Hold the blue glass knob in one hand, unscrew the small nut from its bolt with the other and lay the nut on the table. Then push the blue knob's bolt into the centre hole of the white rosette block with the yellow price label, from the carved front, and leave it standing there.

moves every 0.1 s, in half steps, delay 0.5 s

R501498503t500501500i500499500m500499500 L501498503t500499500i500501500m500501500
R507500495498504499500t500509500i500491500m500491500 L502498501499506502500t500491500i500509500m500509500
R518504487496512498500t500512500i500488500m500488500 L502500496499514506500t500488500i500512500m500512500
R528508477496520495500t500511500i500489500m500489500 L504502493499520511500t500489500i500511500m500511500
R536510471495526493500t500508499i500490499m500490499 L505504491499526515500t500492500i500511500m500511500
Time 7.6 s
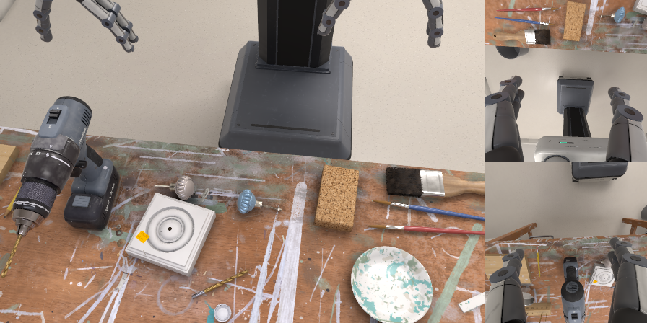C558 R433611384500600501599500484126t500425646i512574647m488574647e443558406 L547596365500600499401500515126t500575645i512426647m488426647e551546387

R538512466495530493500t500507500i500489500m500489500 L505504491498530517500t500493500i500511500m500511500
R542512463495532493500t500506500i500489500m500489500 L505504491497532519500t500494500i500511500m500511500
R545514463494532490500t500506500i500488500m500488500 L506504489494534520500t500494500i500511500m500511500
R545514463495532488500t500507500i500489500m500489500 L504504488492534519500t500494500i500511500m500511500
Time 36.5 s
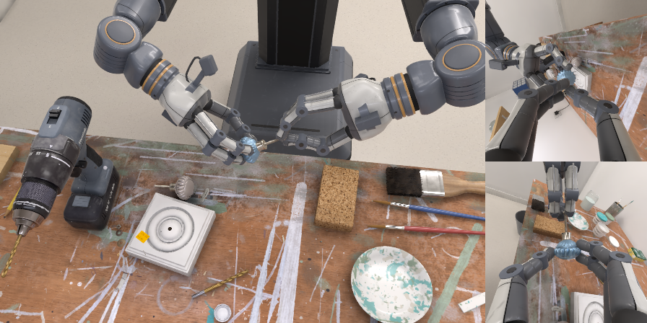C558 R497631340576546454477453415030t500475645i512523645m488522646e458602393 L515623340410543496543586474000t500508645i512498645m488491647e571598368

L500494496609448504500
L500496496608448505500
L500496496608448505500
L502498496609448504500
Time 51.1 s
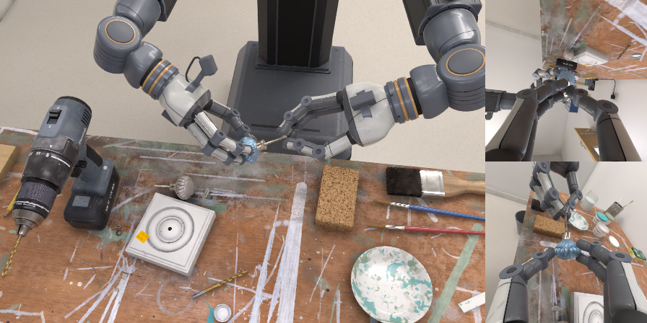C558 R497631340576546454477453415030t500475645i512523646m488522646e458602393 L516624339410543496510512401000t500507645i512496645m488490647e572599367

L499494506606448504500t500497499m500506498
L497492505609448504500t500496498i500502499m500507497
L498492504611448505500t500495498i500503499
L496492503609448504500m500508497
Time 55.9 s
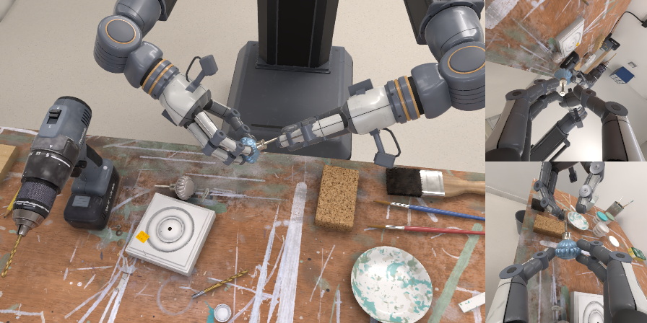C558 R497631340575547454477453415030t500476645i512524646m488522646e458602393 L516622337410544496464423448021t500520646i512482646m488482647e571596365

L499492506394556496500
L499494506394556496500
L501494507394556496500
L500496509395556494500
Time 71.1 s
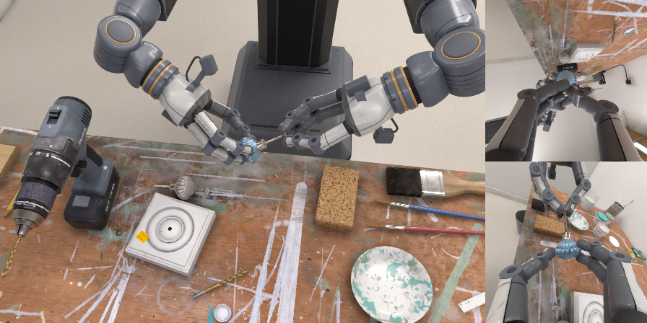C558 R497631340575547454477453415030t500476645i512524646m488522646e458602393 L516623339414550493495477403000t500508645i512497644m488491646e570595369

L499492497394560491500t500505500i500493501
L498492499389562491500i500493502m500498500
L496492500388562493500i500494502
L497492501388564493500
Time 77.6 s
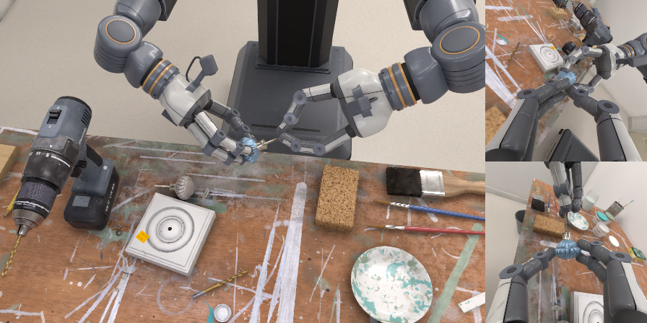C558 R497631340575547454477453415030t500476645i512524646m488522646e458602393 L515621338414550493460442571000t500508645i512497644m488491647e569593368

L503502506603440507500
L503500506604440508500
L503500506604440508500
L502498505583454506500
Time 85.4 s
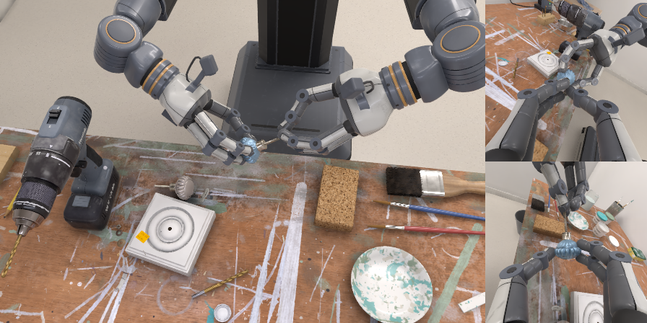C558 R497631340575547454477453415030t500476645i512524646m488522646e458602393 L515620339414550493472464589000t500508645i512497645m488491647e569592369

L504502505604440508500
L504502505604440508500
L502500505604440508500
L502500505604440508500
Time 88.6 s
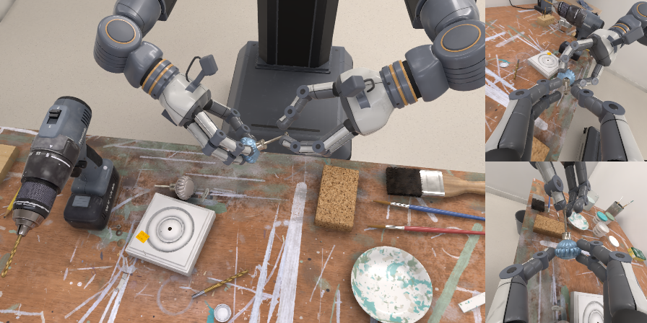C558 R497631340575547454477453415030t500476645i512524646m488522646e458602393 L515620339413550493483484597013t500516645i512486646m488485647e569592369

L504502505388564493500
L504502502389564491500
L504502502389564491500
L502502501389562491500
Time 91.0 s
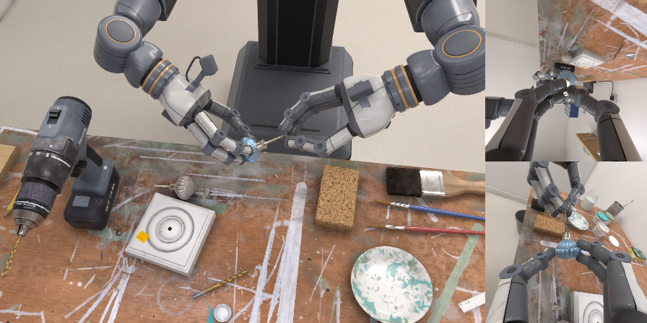C558 R497631340575547454477453415030t500476645i512524646m488522646e458602393 L517623340414550493512506401002t500510646i512493646m488490647e570595370

L501498503506496501500t500493497
L500498504541476504500i500501500
L501496507579456506500m500509497
L498494508600444508500
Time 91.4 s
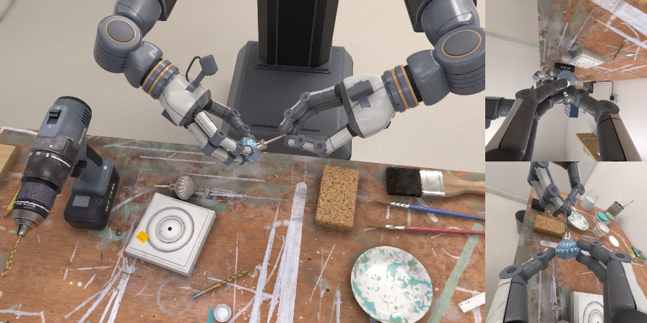C558 R497631340575547454477453415030t500476645i512524646m488522646e458602393 L517623340414550493512506401000t500508645i512495645m488491647e570595370

L498494508604440508500
L497492505604440508500
L498492504604440508500
L498492504604440508500
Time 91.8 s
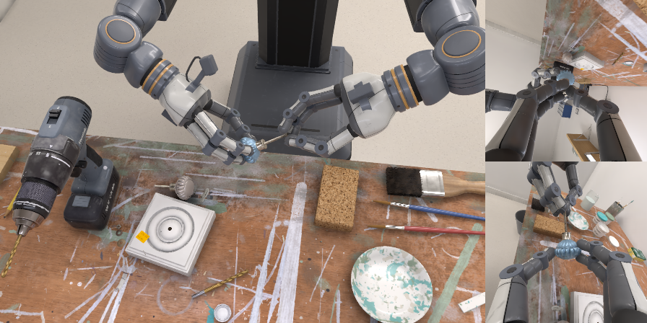C558 R497631340575547454477453415030t500476645i512524646m488522646e458602393 L517623340413549493522524406000t500508644i512497644m488491647e570595370

L498492504604440508500
L497490501604442508500
L498492499604442508500t500495498m500510496
L498492499604440508500
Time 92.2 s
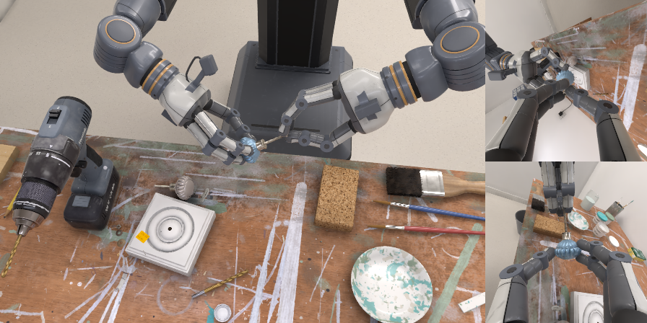C558 R497631340575547454477453415030t500476645i512524646m488522646e458602393 L516622341413549493548578461000t500508644i512497644m488491647e570594371

L499492497604440508500
L499494497604440508500
L500496496604440508500
L500496496604440508500
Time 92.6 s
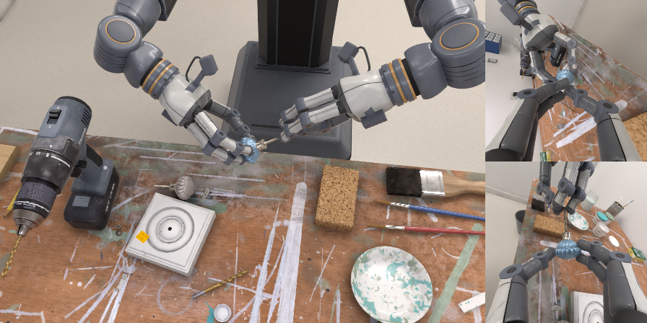C558 R497631340575547454477453415030t500476645i512524646m488522646e458602393 L516621341413550493542580543000t500508644i512497644m488491647e569593371

L500496496604440508500
L502498496604440508500
L504500497604440508500
L504502497604440508500
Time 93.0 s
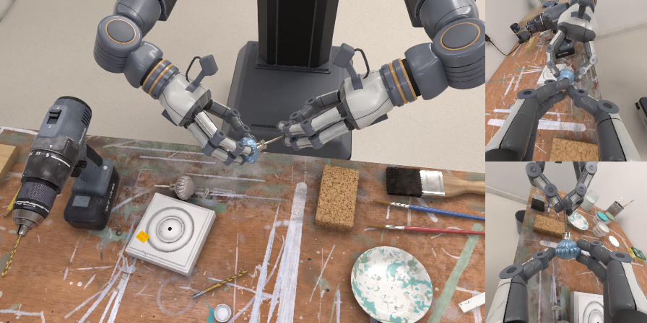C558 R497631340575547454477453415030t500476645i512524646m488522646e458602393 L515620340413550493508527596000t500508645i512497644m488491647e569593370

L504502497604440508500
L503502499604440508500
L504502502604440508500
L504502502604440508500
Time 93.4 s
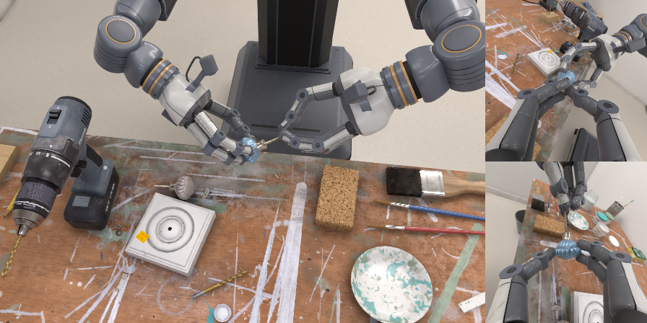C558 R497631340575547454477453415030t500476645i512524646m488522646e458602393 L516620339413550493468456584000t500508645i512497644m488491647e569592369

L504502505604440508500
L504502505604440508500
L503502506604442508500
L502500505604442508500
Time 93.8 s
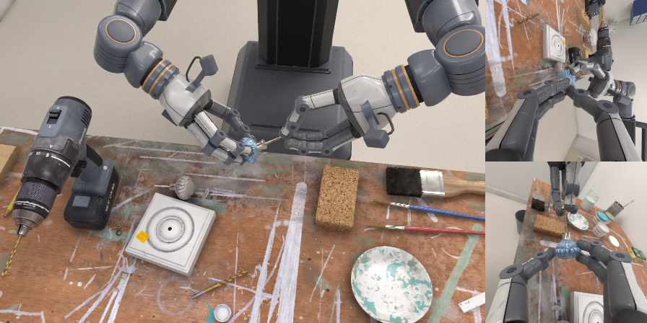C558 R497631340575547454477453415030t500476645i512524646m488522646e458602393 L516621338413549493450415515000t500508645i512497644m488491647e570593368

L501500507598444507500
L499498506563464504500
L500498504527486501500
hold
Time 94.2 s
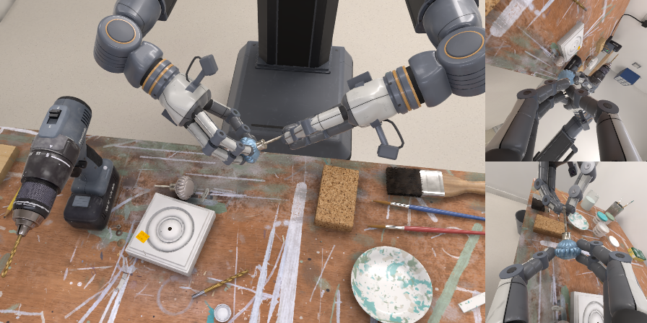C558 R497631340575547454477453415030t500476645i512524646m488522646e458602393 L517622338413549492466431436000t500508645i512497644m488492647e570594369

L502496501
hold
L504496502
hold
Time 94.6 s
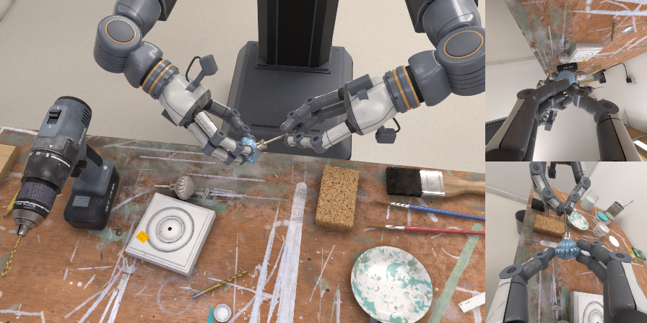C558 R497631340575547454477453415030t500476645i512524646m488522646e458602393 L517623339413549493495476403000t500508645i512497644m488492647e571595369

L503496504
L501496503
hold
Lt500495498m500510495
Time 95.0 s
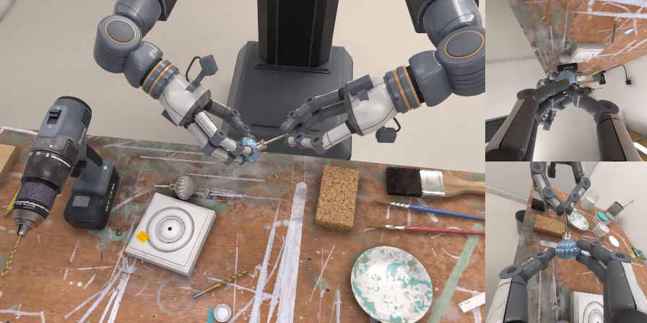C558 R497631340575547454477453415030t500476645i512524646m488522646e458602393 L517623339414550493494477403000t500508645i512497644m488492647e571594369

hold
L504494502
L517488502497500496500
L529484502495502493500
R496494500494500508500 L522494501491504484500
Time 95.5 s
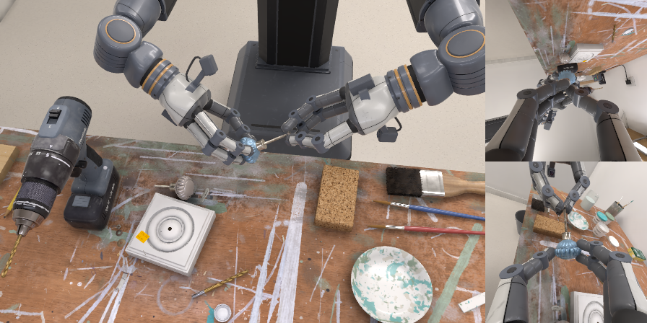C558 R497631340575547454477453415030t500476645i512524646m488522646e458602393 L518623339414550493494477403000t500508645i512497644m488492647e571594369

R490492497489500517500 L508508498486508475500
R487490495483502523500 L493516496485510469500
R485490494481502526500 L488518493483512468500
R485488494480502530500 L487522495481512467500
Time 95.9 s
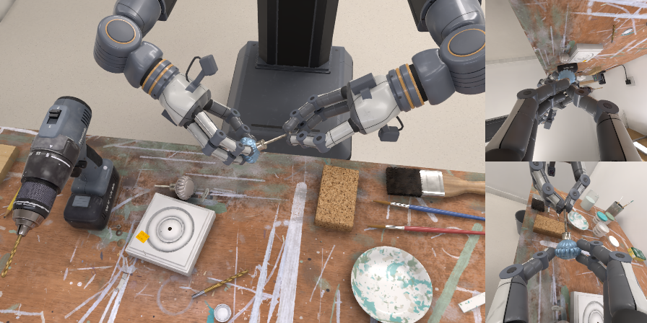C558 R497631340575547454477453415030t500476645i512524646m488522646e458602393 L519622339414551493494477403000t500509645i512497644m488492646e572593369

R484486492479500532500 L487524495481512467500
R481488492478500533500 L487522495484514467500
R481490492479500534500 L486522492484514467500
R481488492479498534500 L488522493484514467500
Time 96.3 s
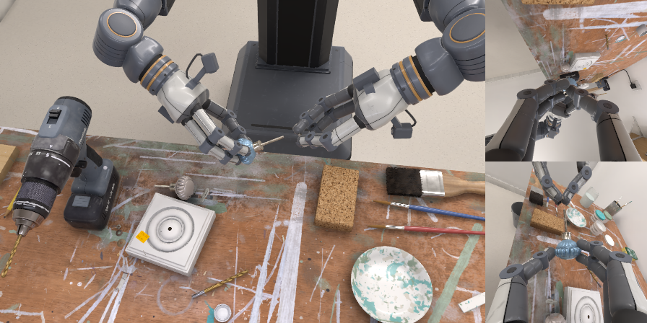C558 R495631339571550450482445418030t500476645i512524646m488522646e459599394 L521623339422563492486470406000t500509645i512497644m488492646e570588369

R481486492479498534500 L487522495483516468500
R481488492479498534500 L487522495485516469500
R484490492481498535500 L487522495486516467500
R484488492482498534500 L487522495486518467500
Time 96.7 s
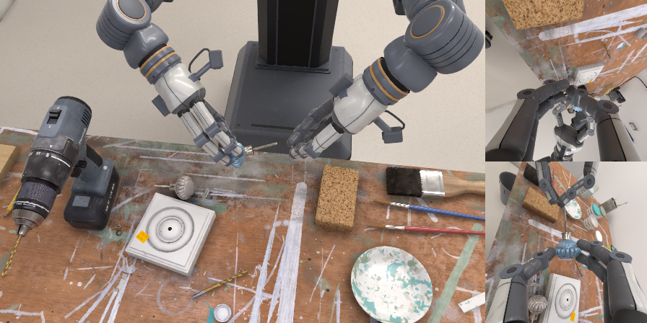C558 R492629337559556442495431428030t500476645i512524646m488522646e462595397 L519629337438578490470464412000t500509645i512497644m488492646e560585368

R481488492482496534500 L486522497486518467500
R481488492483496536500 L487524495486518467500
R481490492483496536500 L487530495487518468500
R483488493483496536500 L488544496490516472500
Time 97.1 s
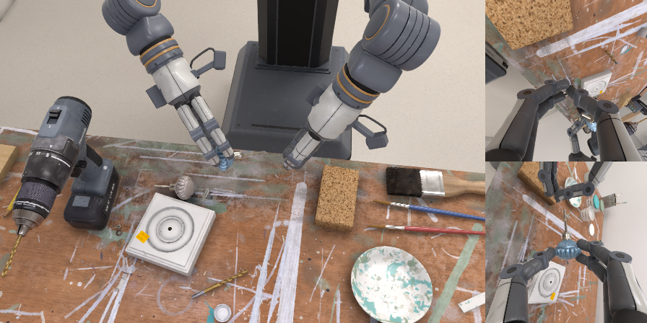C558 R487627335545560434514422438030t500476645i512524646m488522646e466592400 L517634335455588486452464420000t500509645i512497644m488492646e549584368

R481490492484496535500 L490560497490514476500
R482488491486494535500 L494566499494510486500
R482490491486494535500 L499562502
R483488493485494537500 L501540503
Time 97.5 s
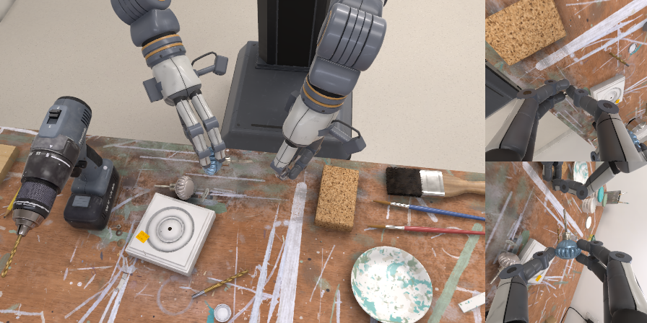C558 R483626333532561428535421449030t500476645i512524646m488522646e469590402 L514640334475595482435469430000t500509645i512497644m488492646e537585369

R483490493487494538500 L501522503
R483490493487494536500 L501508503
R482492491487496536500 L499510502
R481490490487496536500 L499510502m500507498
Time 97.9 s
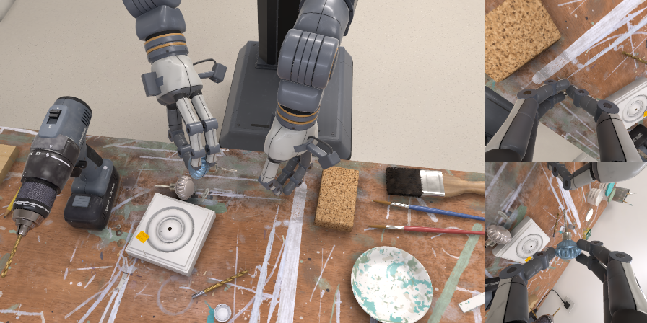C558 R479624330520559422556428459030t500476645i512524646m488522646e472590403 L513651332488597478424477439000t500509645i512497644m488492646e528594370

R481490490489494537500
R480490491489494537500
R482490491489494537500 Lt500492497m500504500
R482490491491494538500
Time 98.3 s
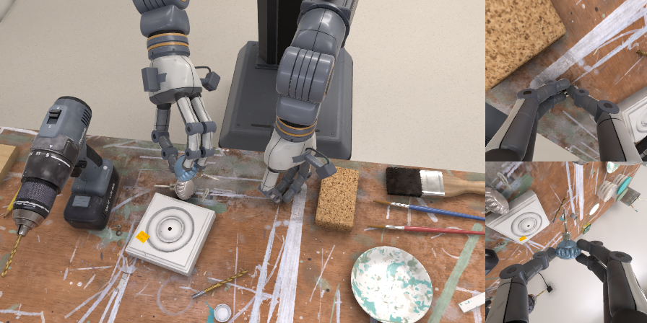C558 R475623328509555417575441469030t500476645i512524646m488522646e474590404 L513657333489597478424477439000t500510646i512497644m488494645e528599370

R482492491491494538500
R481500490492494536500
R482512486493494535500
R484532483495496527500
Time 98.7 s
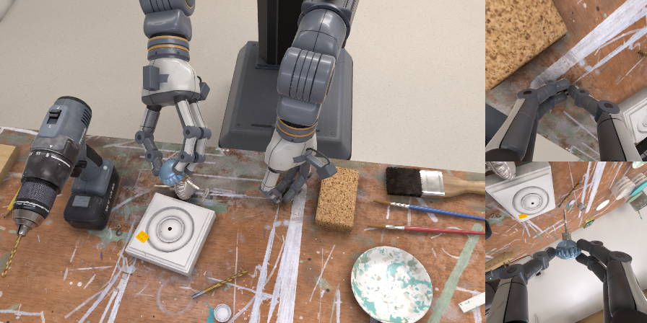C558 R471621326498549413589461476030t500476645i512524646m488522646e476592404 L513657333488597478424477439000t500511646i512497644m488495644e528599370

R490552481496498516500
R493556483
R496546486499500502500 Lt500491496m500503500
R498524495
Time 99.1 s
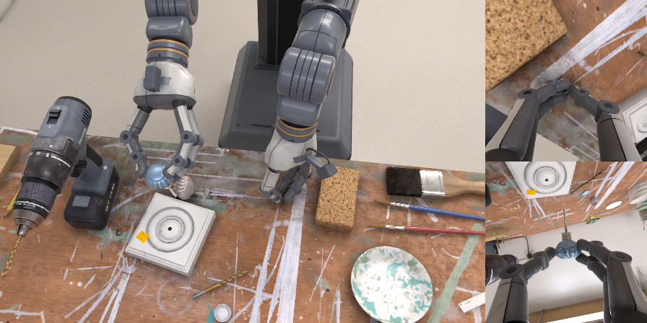C558 R467620324490542410597484482030t500476645i512524646m488522646e477595404 L513657333488597478424477439000t500511646i512497644m488495644e528599370

hold
hold
R500498500
hold
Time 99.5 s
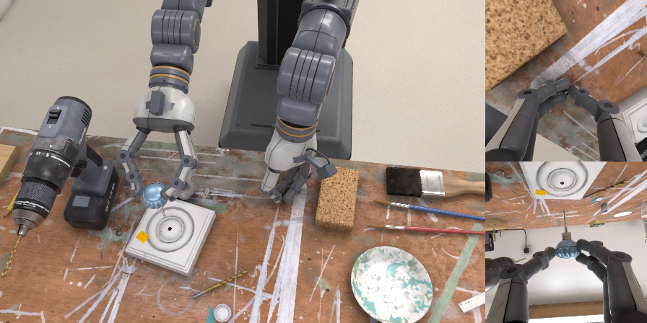C558 R465629320487538408599497485030t500476645i512524646m488522646e476604401 L513657333488597478424477439000t500511646i512497644m488495644e528599370

hold
R500498500
hold
Lt500490496m500502501
R500498500
hold
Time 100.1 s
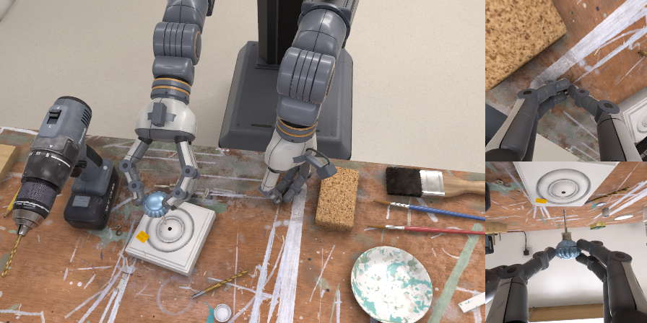C558 R464632319487538408599497485030t500476645i512524646m488522646e476607400 L513657333488597478424477439000t500510646i512497644m488494644e528599370

hold
R499500502 Lt500495498m500501500
R501504503 Lt500501500
R501508503 Lt500502500i500498500m500499500
R501508503 Lt500502500i500497500m500497501
R501508503 Lt500502499i500495500m500495501
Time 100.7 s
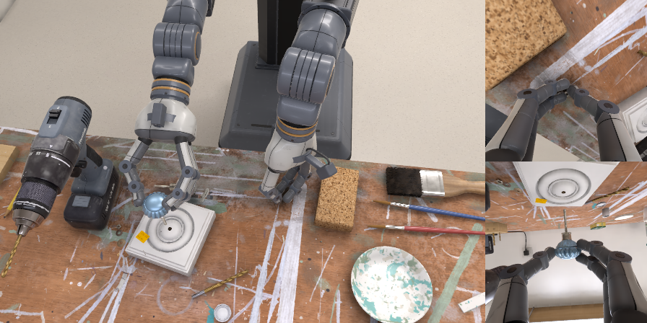C558 R464633319487538408599497485030t500476645i512524646m488522646e476607400 L513657333488597478424477439000t500510646i512497644m488494644e528599370

R501508503 L497500501t500507499i500489501m500488502
R501508503 L497480501t500517499i500481502m500475504
R501506503 L500454504t500517499i500477502m500469504
R501504503 L501434512t500510500
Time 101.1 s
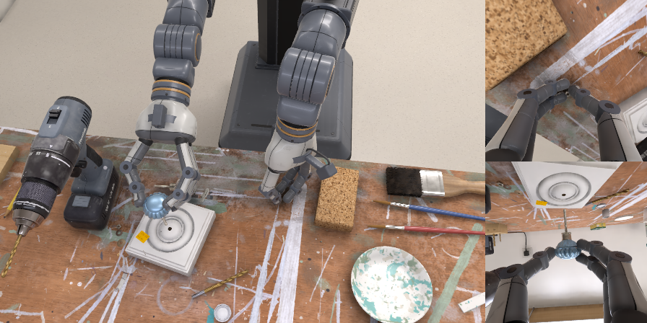C558 R465634319487538408599497485030t500476645i512524646m488522646e476608400 L513657333488597478424477439000t500513646i512497644m488495643e528600370

R501504503 L502428517t500503500i500492501m500494501
R501504503 L503438520m500504500
R499504502 L503454515t500499500
L502474510
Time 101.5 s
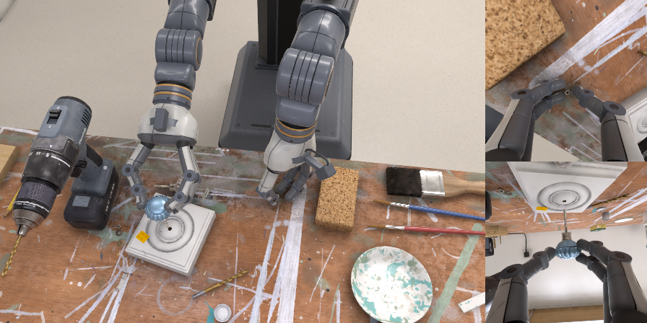C558 R464636319487538408599497485030t500476645i512524646m488522646e476610400 L513657332489597478424477439016t500520645i512487645m488487644e528599370

Lm500502500
L501496503
hold
hold
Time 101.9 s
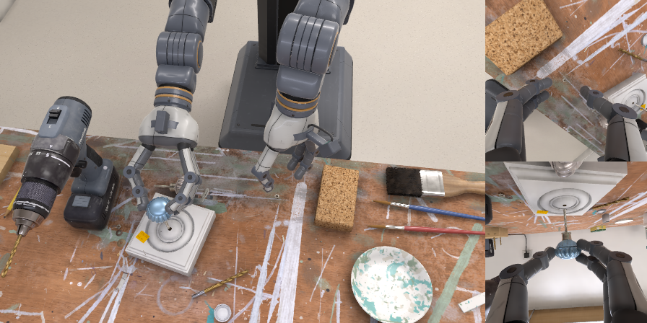C558 R465638319487538408599497485030t500476645i512524646m488522646e476611400 L513644335489597478424477439044t500530645i512471647m488468647e528588373

hold
R503494504
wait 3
R501498503
R501500503
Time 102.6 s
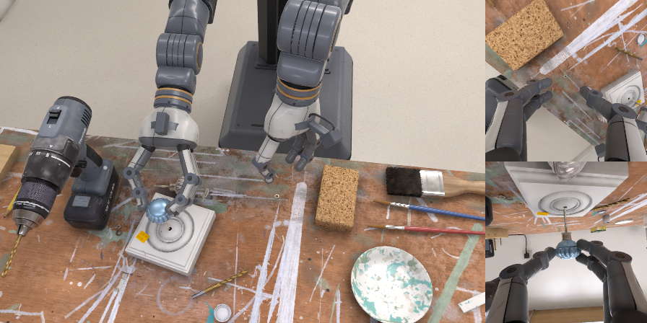C558 R464638319487538408599497485030t500476645i512524646m488522646e476612400 L513641336489597478424477439041t500529645i512471647m488472647e529586373

hold
R502500501
R502500501
R501502503
R501502503
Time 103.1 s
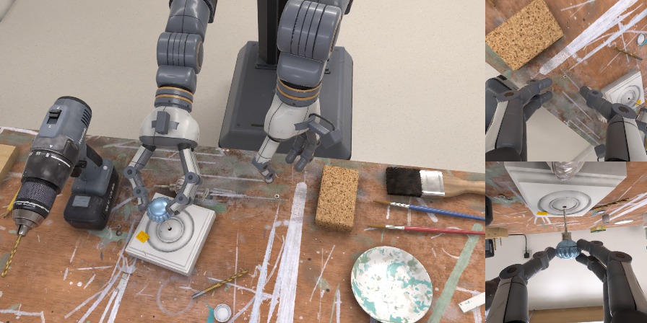C558 R465638320487538408599497485030t500476645i512524646m488522646e476611400 L513641336489597478424477439041t500529645i512471647m488472647e529586373

R501504503
R501506503
R501510503
R499512502
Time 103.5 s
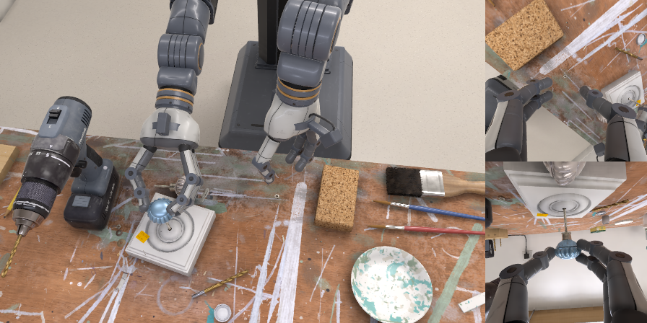C558 R465639320487538408599497485030t500476645i512524646m488522646e476612400 L513641336489597478424477439041t500529645i512471647m488472647e529586373

R499514502
R499514502
R501512503
R502510501
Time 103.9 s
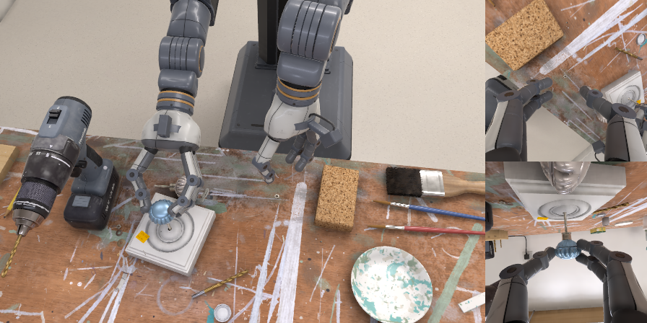C558 R465641320487538408599497485030t500476645i512524646m488522646e476613401 L513641336489597478424477439041t500529645i512471647m488472647e529586373

R502508501
R502504501i500474489
hold
hold
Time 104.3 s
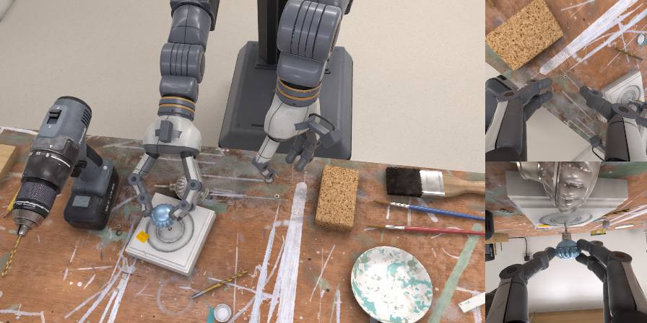C558 R465644320487538408599497485030t500476645i512524646m488522646e476616400 L513641336489597478424477439041t500529645i512471647m488472647e529586373

Rt500516495i500486496m500488497
Rt500501500i500500501m500500501
Rt500499500i500501500m500502500
Rt500497500i500502500m500502500
Rt500497499i500503499m500503499
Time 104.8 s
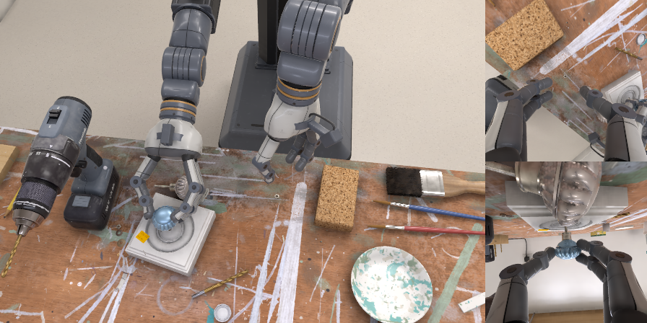C558 R465646320487538408599497485030t500476645i512524646m488522646e476618400 L513641336489597478424477439041t500529645i512471647m488472647e529586373

Rt500492500i500508500m500508500
Rt500488500i500513500m500515500
Rt500490500i500510500m500513500
Ri500506500m500507500
Rt500498500
R502492510
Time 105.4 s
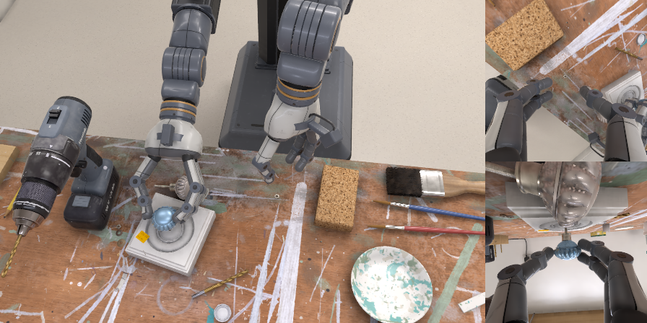C558 R465646320487538408599497485036t500472645i512526646m488525646e476618400 L513641336489597478424477439041t500529645i512471647m488472647e529586373

R503482524
R505468541
R508454554
R508442557
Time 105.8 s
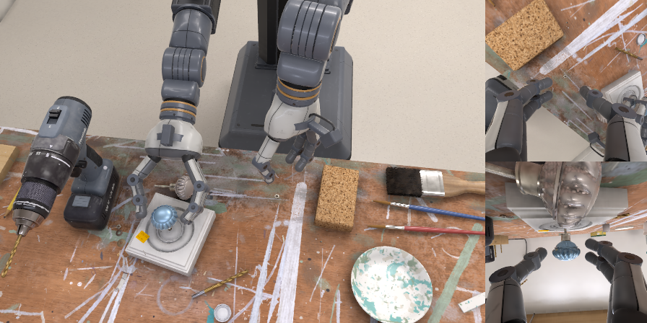C558 R465646320487538408599497485059t500461645i512537646m488538646e476618400 L513641336489597478424477439041t500529645i512471647m488472647e529586373

R509434555
R509434548
R507440542
R503456529
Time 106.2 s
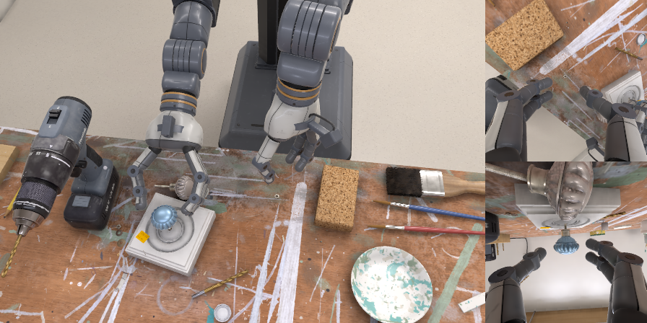C558 R465643324487538408599497485060t500461645i512537646m488538646e477616405 L513641336489597478424477439041t500529645i512471647m488472647e529586373

R501478514
hold
hold
hold
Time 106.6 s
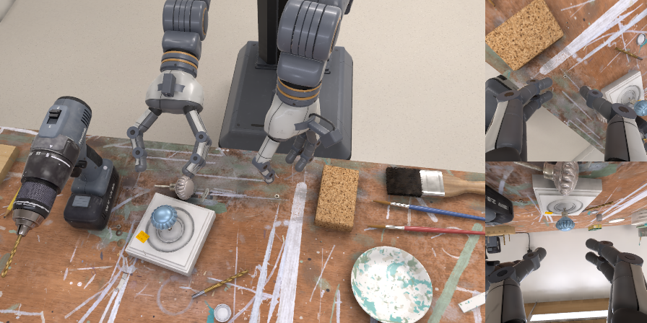C558 R467631335487538408599497485060t500461645i512537646m488538646e478606415 L513641336489597478424477439041t500529645i512471647m488472647e529586373

hold
hold
hold
hold
